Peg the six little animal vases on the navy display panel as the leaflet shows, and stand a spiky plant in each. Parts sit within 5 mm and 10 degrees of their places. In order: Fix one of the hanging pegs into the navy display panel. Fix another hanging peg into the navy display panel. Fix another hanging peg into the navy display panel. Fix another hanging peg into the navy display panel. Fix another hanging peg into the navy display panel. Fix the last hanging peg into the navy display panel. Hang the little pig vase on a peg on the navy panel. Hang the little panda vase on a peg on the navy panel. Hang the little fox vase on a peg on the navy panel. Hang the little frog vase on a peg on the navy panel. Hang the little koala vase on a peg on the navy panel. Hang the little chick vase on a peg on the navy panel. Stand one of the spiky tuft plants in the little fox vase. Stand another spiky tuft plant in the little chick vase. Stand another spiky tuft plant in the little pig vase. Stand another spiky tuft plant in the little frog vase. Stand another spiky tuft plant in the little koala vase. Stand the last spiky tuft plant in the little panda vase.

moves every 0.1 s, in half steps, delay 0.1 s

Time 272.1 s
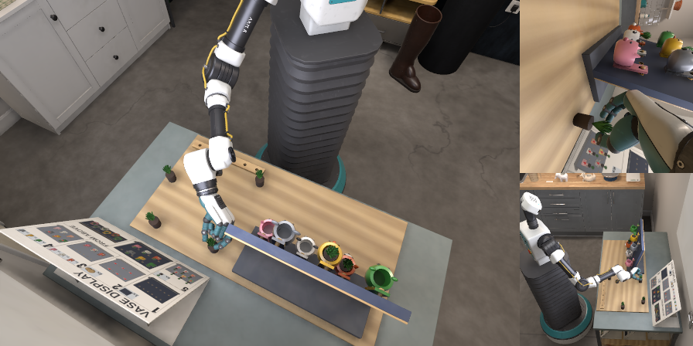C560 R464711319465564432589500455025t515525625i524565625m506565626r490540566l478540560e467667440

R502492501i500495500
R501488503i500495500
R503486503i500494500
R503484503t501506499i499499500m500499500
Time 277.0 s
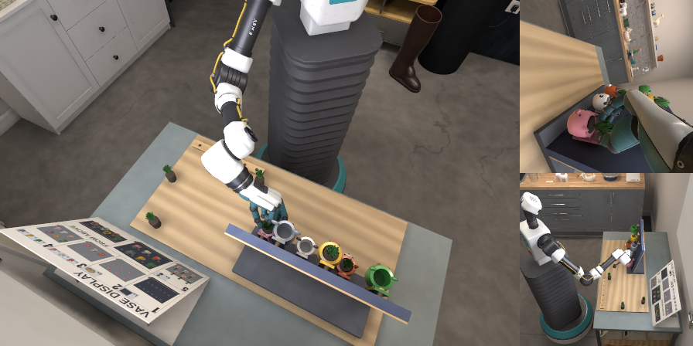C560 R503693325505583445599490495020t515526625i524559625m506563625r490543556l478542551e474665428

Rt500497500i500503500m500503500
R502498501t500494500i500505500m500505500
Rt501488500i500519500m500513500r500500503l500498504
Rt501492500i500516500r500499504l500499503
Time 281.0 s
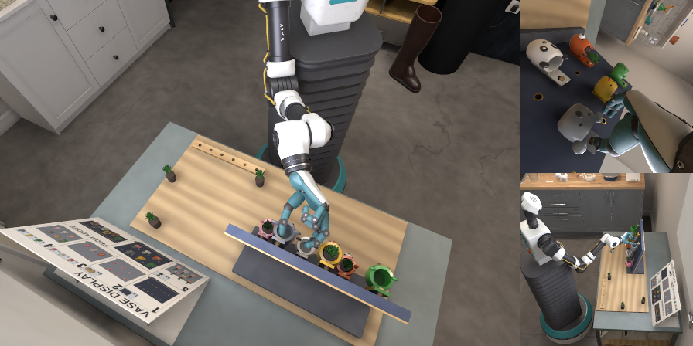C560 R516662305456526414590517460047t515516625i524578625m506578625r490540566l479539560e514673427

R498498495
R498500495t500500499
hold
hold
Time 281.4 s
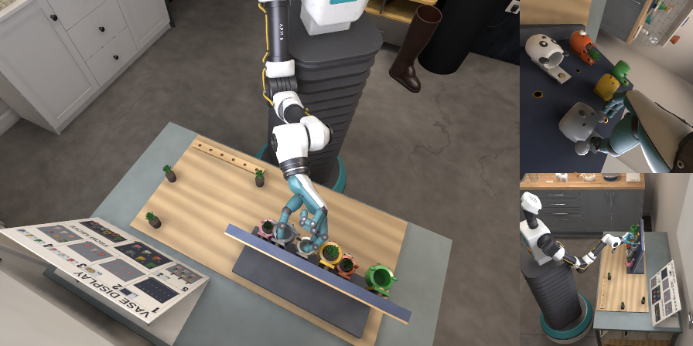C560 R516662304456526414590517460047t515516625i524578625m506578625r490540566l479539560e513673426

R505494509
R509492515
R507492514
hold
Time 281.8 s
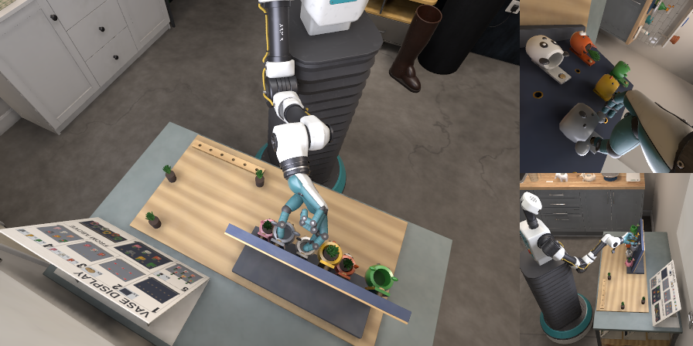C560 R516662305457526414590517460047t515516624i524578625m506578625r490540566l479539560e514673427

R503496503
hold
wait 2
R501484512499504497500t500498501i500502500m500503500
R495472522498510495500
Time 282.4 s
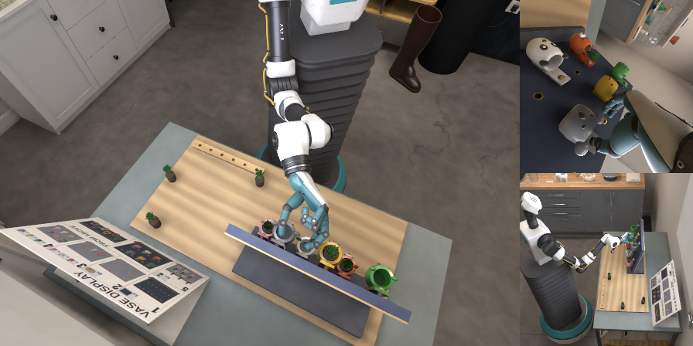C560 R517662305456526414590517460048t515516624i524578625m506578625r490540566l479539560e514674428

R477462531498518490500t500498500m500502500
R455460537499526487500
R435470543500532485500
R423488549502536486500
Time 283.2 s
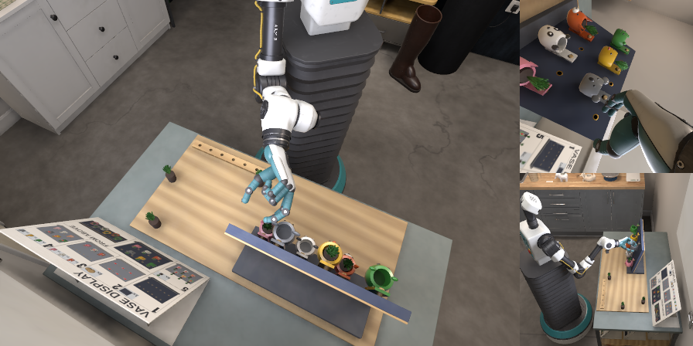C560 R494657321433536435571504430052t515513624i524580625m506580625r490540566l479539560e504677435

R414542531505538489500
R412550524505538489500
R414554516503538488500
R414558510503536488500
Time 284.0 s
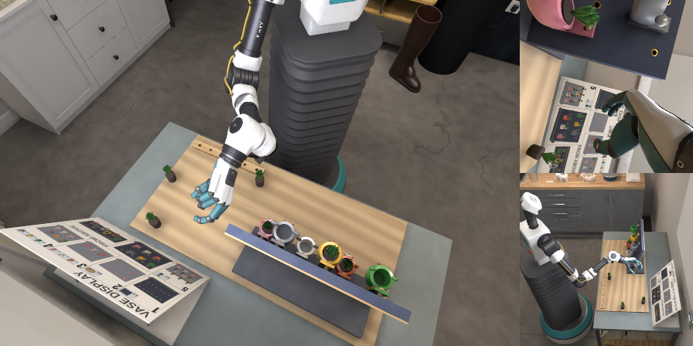C560 R453681332418553481522499402052t515513624i524580625m506580625r490540566l479539560e481674439

R418560507501536487500
R424554508500532489500
R433548507500528489500
R442542507500524491500
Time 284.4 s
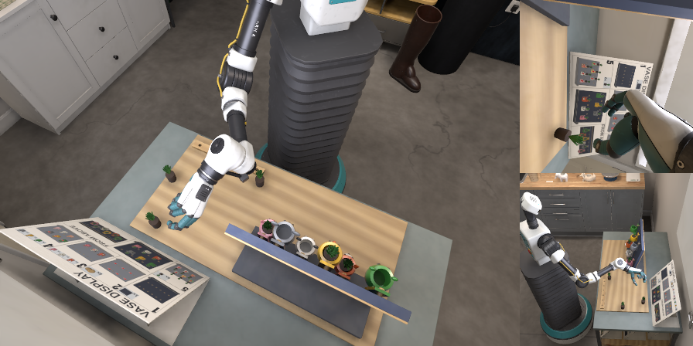C560 R436695334421561502497500400052t515513624i524580625m506580625r490540566l479539560e477670435

R452534509501518494500
R465526509501512498500
R482512505
R495502502500502500500
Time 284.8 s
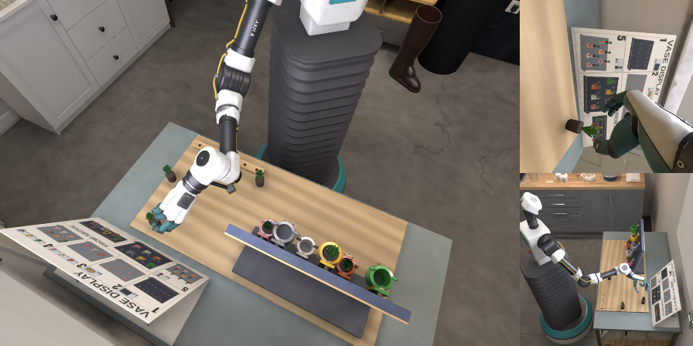C560 R427702335424564511486501401052t515513624i524580625m506580625r490540566l479539560e476668433

hold
hold
R484512506498498499500t500506500i500495500m500495500
R465526509
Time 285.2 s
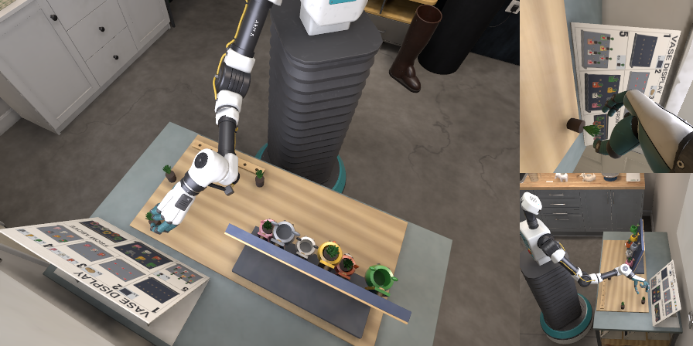C560 R427703335424564512485501401052t515513624i524580625m506580625r490540566l479539560e476668432

R460532511i500495500m500495500
R468526508498500499500t500504500i500495500m500495500
R480516506t500504500i500495500m500495500
R489504504i500495500m500495500
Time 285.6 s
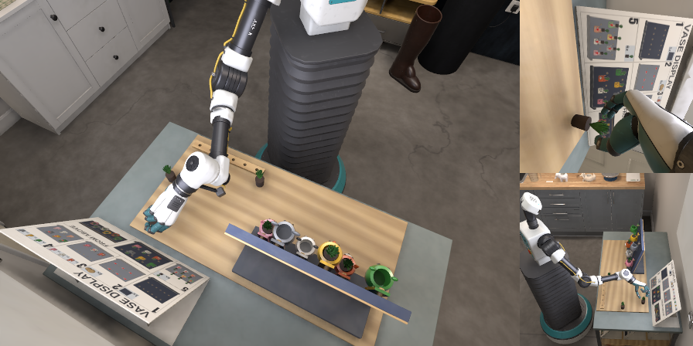C560 R419710337424565511485500401038t515520624i524573625m506573625r490540566l479539560e473667433

R497500503t500504500i500494500m500495500
Rt500504500i500494500m500495500
Rt500504500i500494500m500495500
Rt500504500i500494500m500495500
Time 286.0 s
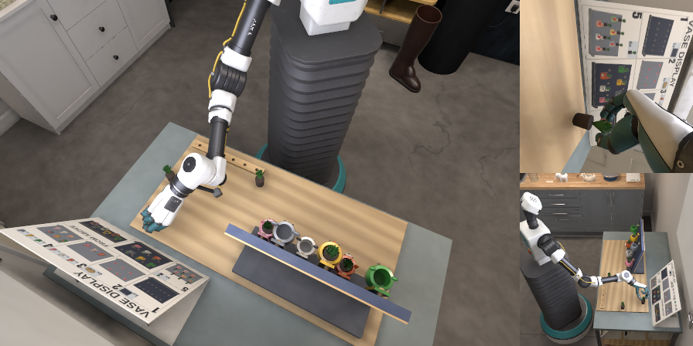C560 R418710337424565511485499401028t515524624i524566626m506567625r490540566l479539560e473667433

R502494501t500499500i500494500m500499500
R502492501t500499500i500494500
R501488503t501505499i499499499m500497499
R501486503t501512498i499498499m500495498r500500498l500501498
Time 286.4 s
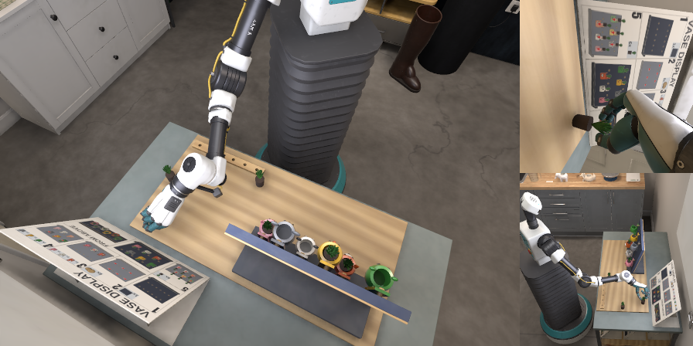C560 R418710337424565511485499401024t515523625i524559626m506565626r490540566l479539560e473667433

R503484503t501514497i499498499m500494498r500500497l501500497
R504482502t501511498i499496499r500500497l501500497
Rt500511498m500493498r500500497l501500497
R502492501r500500497
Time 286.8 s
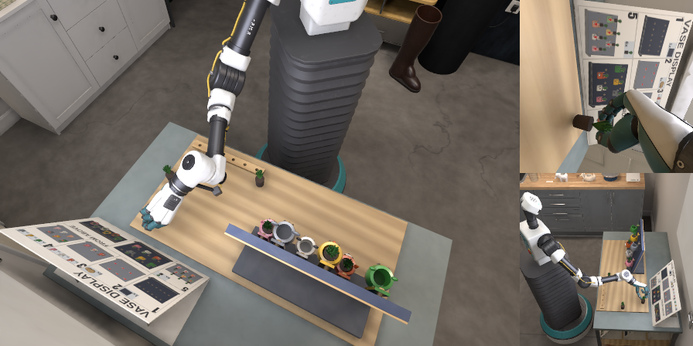C560 R418708337424565511485499401021t515526624i524561626m507565626r490540563l479539557e472667433

Ri499495498r500500497l500500498
Rr500500497l500500498
R504494502
R513486499500496500500i500496499r500501498l500501498
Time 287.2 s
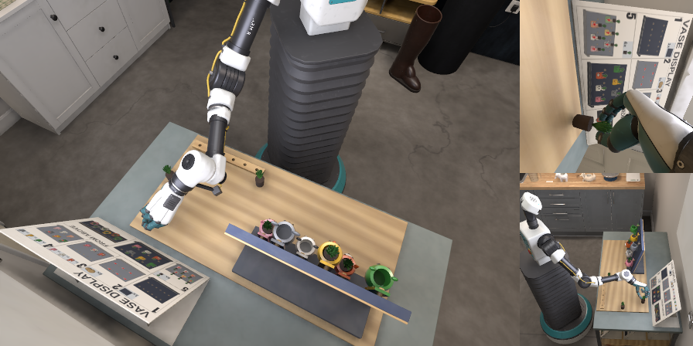C560 R418707337424565511485499401021t515526625i523560625m507564626r490540560l479539554e472667433

R527476499500492500500
R540464498498490499500
R552454497498486499500r499501499l500501499
R566444495499482497500
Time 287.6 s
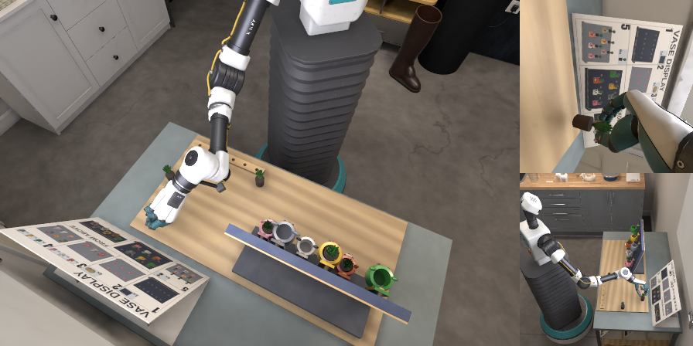C560 R424702336424565506491499400021t515526625i524560625m507564626r491541558l479540552e471668437

R576436492499478497500
R582430493497476497500t501512497r500501499l500501499
R585426492497474497500t501513497
R585426492497474497500m499493497r500502499
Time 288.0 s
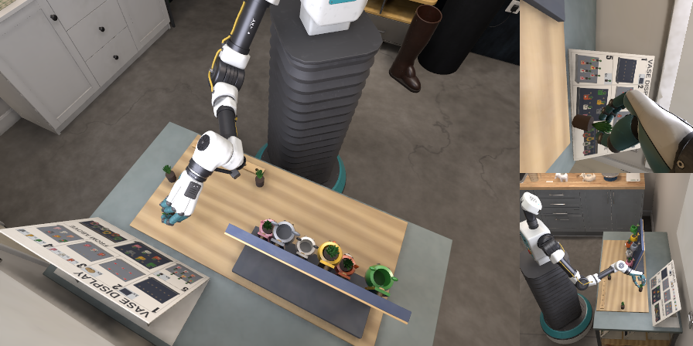C560 R437691334425566494505497400021t515526625i524560625m507564626r490541557l478541551e471669439

R585426492498474495500
R584426489498474495500
R585426488497474497500
R585428486497474497500
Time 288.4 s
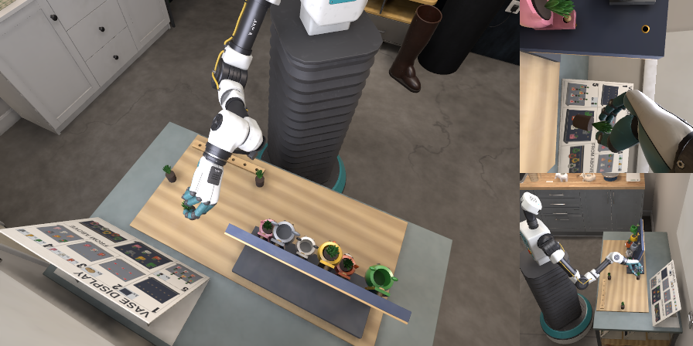C560 R455676331430568479524495403021t515526625i524560625m506564625r490543556l478542551e474670438

R584428483498472495500
R583430481496472494500
R582432478495472496500
R584434474497472497500
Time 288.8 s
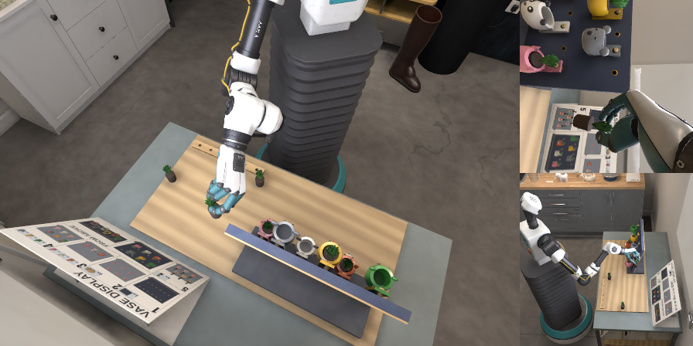C560 R475660326438569463545492411021t515526625i524560625m506564625r490543556l478542551e485670429

R585432472497472497500
R586436469497472497500
R585440466497472497500
R585444462498472495500
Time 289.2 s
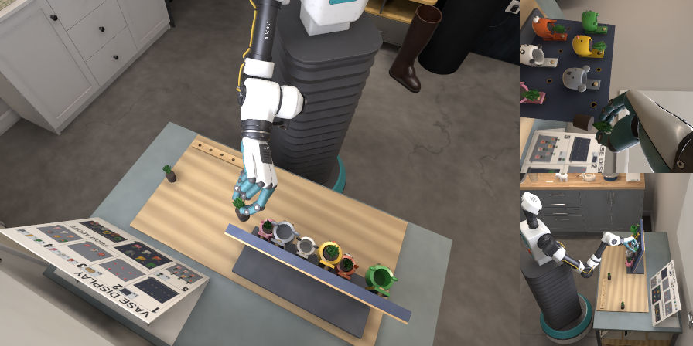C560 R490649320447570451560489420021t515526625i524560625m506564625r490543556l478542551e496668421

R585448462499472497500
R589452459501472498500
R590456457501474498500t499513497
R590462455501474498500
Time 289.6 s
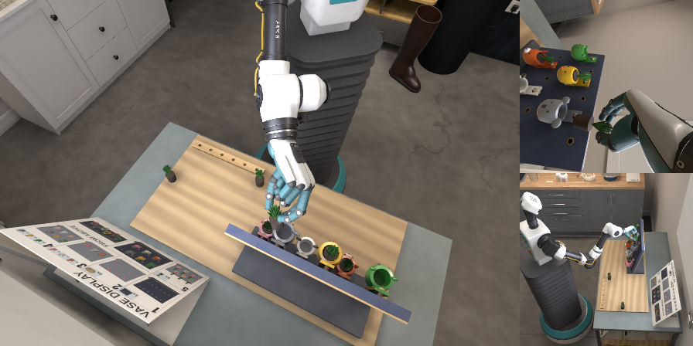C560 R509639311460570442574488434021t515526625i524560625m506564625r490543556l478542551e509660410

R593468454503474499500
R593478454503474499500
R595488455504474502500
R597502456504476502500
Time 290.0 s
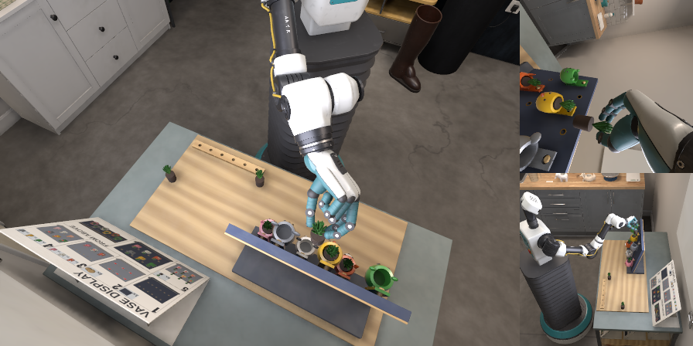C560 R528633300471572437585489449021t514526625i524560625m506564625r490543556l478542551e521649402

R595514460505476502500
R591528464505478502500
R585534468505480502500
R571538475505482502500
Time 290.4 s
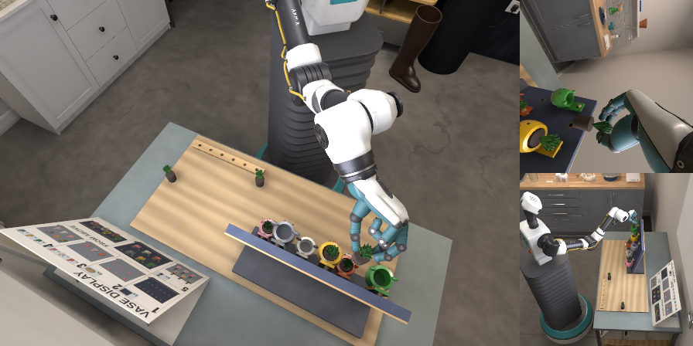C560 R550637290482575436594493465021t514526625i524560625m506564625r490543556l478542551e532635396

R556536479505484502500
R534534483504488502500
R514530484
R500518491
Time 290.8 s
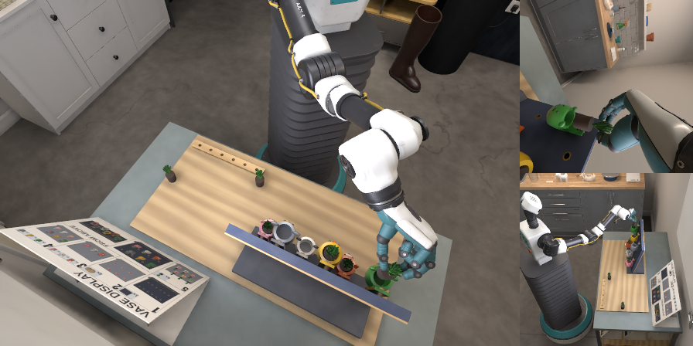C560 R561645285487577437597496475021t514526625i524560625m506564625r490543556l478542551e534628394

Rt501513497
hold
hold
hold
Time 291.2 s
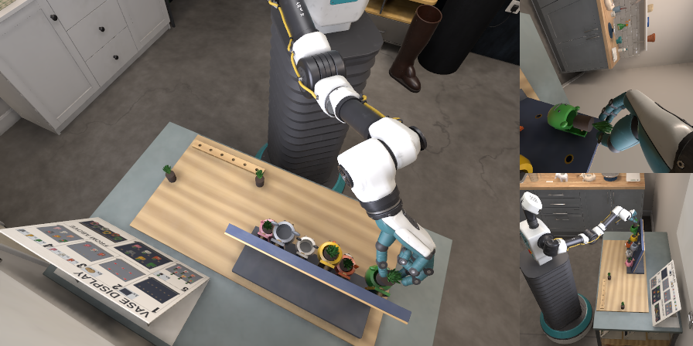C560 R560647283487577437597496475021t514526625i524560625m506564625r490543556l478542551e533627394

hold
R503504503499500497500
R502510505499500493500
R501514507
R501514507500500496500
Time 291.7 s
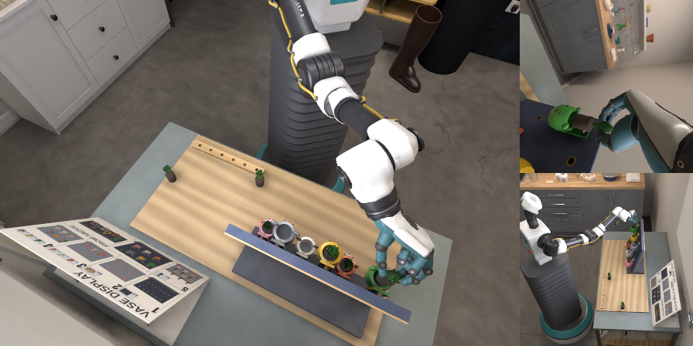C560 R560649284489577437597493475021t514526625i524560625m506564625r490543556l478542551e533630395

R506516507
R504518506
R506520507
R503522508
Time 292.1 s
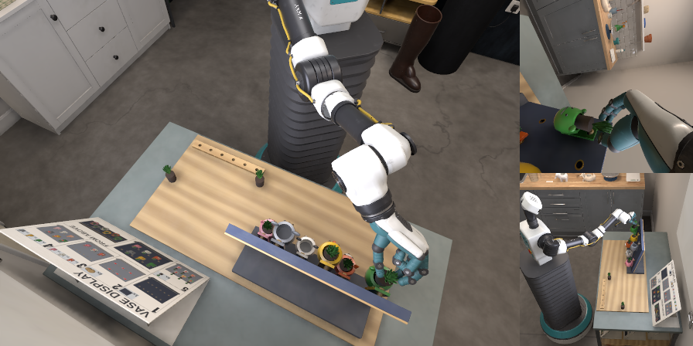C560 R561653284490577437596491475021t514526625i524560625m506564625r490543556l478542551e533633396

R503520508
R502516505
R502512505
R502508505
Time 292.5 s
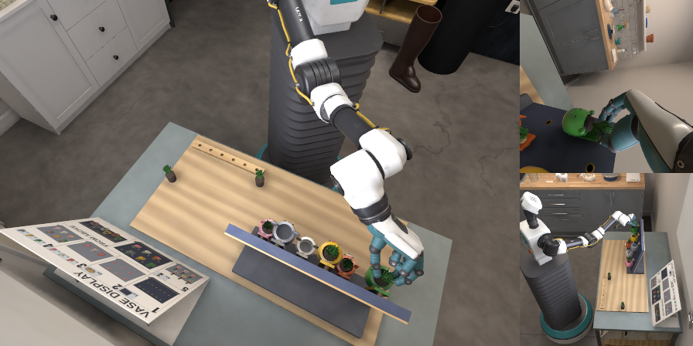C560 R561658285491577437596491475021t514526625i524560625m506564625r490543556l478542551e533635397

hold
hold
hold
hold
R501500503t501510497i499498499m500495498
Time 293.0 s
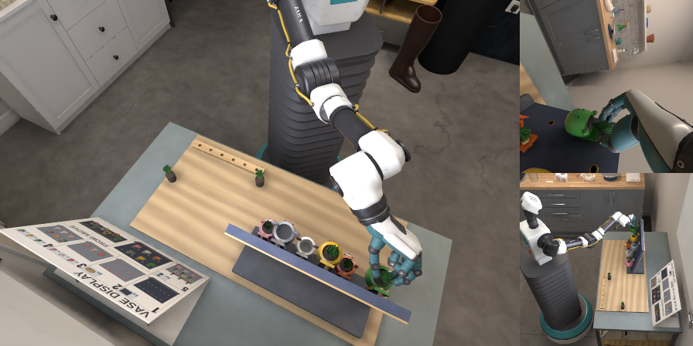C560 R561659285490577437596491475021t514526625i524560625m506565625r490543556l478542551e533635397

Rt500503500i500499500m500498500
Rt500499500i500501500m500501500
Rt500497500i500503500m500503500
R501498503t500495500i500505500m500505500
Rt501488500i500517500m500513500r500498504l500498504
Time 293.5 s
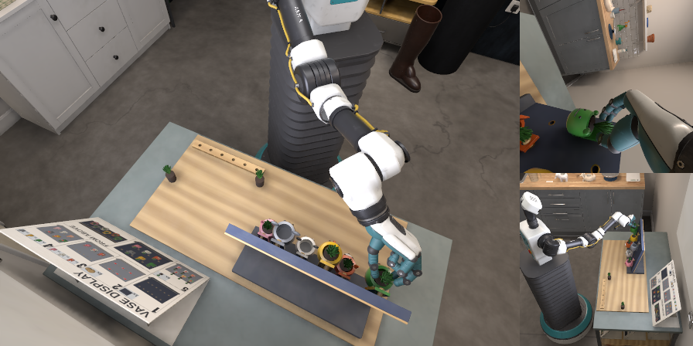C560 R561659285490577437596491475027t514523625i524563625m506568626r490543556l478542551e533635397

Rt501492500m500510500r500499503l500499503
Rr500498506l501498505
R502494505r500500504l500500503
Rr500500504l500500503
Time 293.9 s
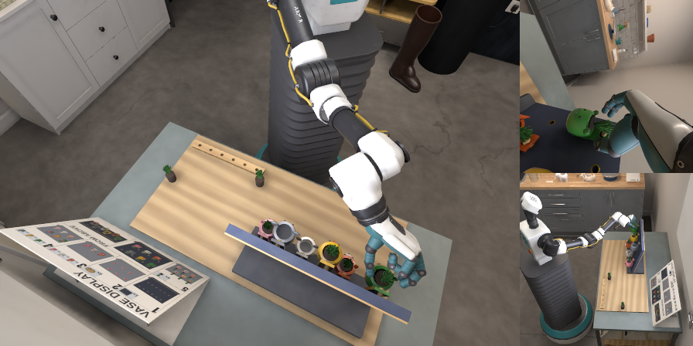C560 R561659285490577437596491475047t515515625i524578625m506578626r490541562l478540556e532636397

Rr500500502l500500502
Rr500500502
Rr500500502l501500501
Rl501500501
R504488511t500498500i500502500m500502500r500499501
R505476522r500499501l500499501
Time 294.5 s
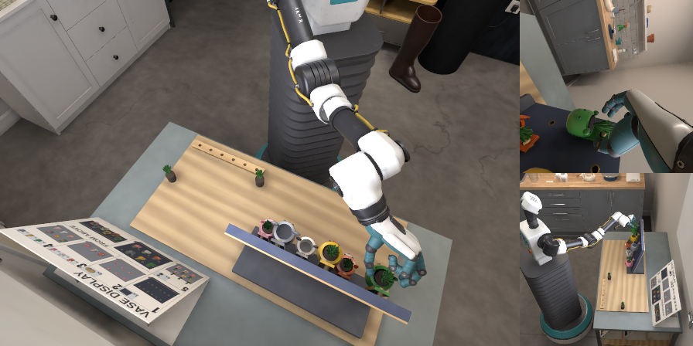C560 R561658286490577437596491475049t515515625i524579625m506578626r490541566l479540559e533636397

R505468537500498500500
R497470549500492500500
R483484558500482500500
R460506565499470502500
